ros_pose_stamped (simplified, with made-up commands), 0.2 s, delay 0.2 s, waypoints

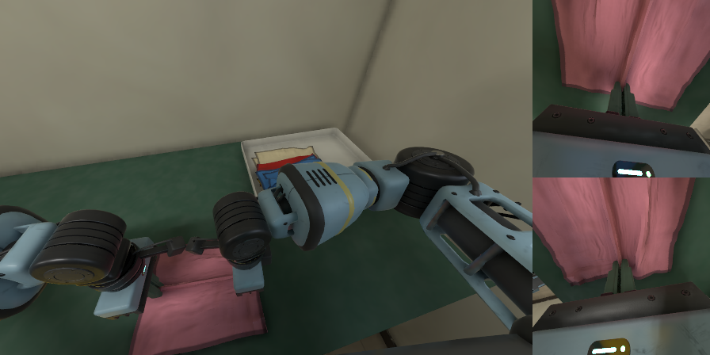R 351 19 15, 0 1 -100, 100 10 1, 2. L 336 214 15, 0 0 -100, -99 -11 0, 2. Base. Head -5 45. Camera 216 -7 447, 70 -6 -71, -9 -100 0
right_pose: {position: {x: 0.3507, y: 0.0192, z: 0.0149}, orientation: {x: -0.672, y: -0.741, z: -0.007, w: 0.004}}
right_gripper: {position: 0.0023}
left_pose: {position: {x: 0.3363, y: 0.2135, z: 0.0149}, orientation: {x: 0.744, y: -0.668, z: -0.002, w: 0.001}}
left_gripper: {position: 0.0023}
base: {forward: 0.0000, left: 0.0000, turn_left: 0.000}
head: {pan: -0.089, tilt: 0.785}

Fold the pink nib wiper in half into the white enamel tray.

right_pose: {position: {x: 0.3509, y: 0.0195, z: 0.0236}, orientation: {x: -0.673, y: -0.739, z: -0.006, w: 0.001}}
right_gripper: {position: 0.0000}
left_pose: {position: {x: 0.3393, y: 0.2125, z: 0.0285}, orientation: {x: 0.745, y: -0.667, z: -0.002, w: -0.002}}
left_gripper: {position: 0.0018}
base: {forward: -0.0002, left: 0.0001, turn_left: 0.000}
head: {pan: -0.085, tilt: 0.785}
